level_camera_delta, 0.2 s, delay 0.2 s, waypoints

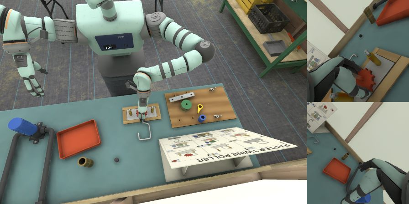R -397 449 313, 0 100 0, 16 0 -99, 81, tips 13 -10 103, 18 89 104, 3 90 105. L -45 704 303, 0 100 0, -4 0 100, 43, tips 13 -4 105, 20 -60 106, 5 -58 105. Base. Camera 1545, 2 88 47, 100 -2 0

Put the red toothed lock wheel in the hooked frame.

R500500500500500500500 L500500500500500500515t500508500i500491499m500490500 B500500500
